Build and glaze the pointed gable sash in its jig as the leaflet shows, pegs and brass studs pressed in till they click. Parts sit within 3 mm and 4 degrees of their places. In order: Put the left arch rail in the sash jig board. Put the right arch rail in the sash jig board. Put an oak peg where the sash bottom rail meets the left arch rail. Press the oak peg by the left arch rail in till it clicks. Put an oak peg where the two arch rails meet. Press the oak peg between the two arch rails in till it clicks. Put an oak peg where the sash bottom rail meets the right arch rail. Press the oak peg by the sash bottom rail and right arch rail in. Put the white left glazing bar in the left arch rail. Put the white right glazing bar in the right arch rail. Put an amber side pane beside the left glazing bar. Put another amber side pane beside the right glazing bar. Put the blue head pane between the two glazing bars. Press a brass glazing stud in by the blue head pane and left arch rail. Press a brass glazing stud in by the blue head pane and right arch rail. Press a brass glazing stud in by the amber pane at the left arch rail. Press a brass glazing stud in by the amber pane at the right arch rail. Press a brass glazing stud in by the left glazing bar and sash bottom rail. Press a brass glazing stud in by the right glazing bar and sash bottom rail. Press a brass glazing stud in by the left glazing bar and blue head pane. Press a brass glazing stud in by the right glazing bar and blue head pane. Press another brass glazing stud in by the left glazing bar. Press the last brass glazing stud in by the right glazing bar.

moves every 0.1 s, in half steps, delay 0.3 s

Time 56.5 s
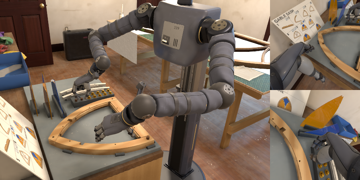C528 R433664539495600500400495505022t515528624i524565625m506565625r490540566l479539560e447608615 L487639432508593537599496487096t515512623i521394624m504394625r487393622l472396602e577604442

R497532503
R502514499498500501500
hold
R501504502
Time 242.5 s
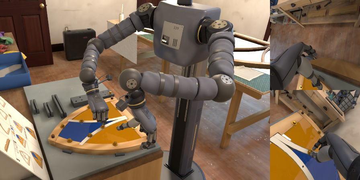C528 R468668489502600497555496417000t515536624i516556625m507544572r490541564l479539557e449612588 L505638420468594510411466529084t503526615i521427626m502426626r490460567l478461560e574595439

R502498618500482500500
R503498622502480499500
R504500621502480499500
R503500619502480499500
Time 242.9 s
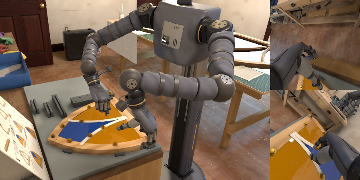C528 R468664504502600497561497421011t515528624i515565625m506544574r490541566l479539559e446609601 L505638420468594510411466529084t503526615i521427626m502426626r490460567l478461560e574594439

R501500621502482499500
R503498622502482499500
R503500622502480499500
R501500621502480499500
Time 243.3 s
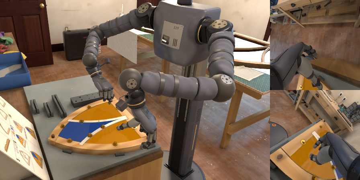C528 R469664530502600497572497431012t515528624i515565625m506544574r490541566l479539559e447604623 L505638420468594510411466529084t503526615i521427626m502426626r490460567l478461560e574594439

R502504615502482499500
R501520589500486500500
R501536560500490500500
R499542530
